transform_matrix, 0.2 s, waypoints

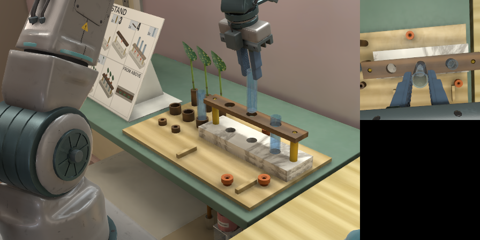R 617 144 215, 20 0 -98, -2 -100 0, 23. Camera -136 -553 624, 55 70 -45, 77 -64 -7
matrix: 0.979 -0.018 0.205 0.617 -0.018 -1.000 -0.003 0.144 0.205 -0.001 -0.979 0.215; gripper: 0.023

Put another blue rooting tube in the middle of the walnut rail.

matrix: 0.979 -0.018 0.205 0.617 -0.018 -1.000 -0.003 0.145 0.205 -0.001 -0.979 0.208; gripper: 0.016
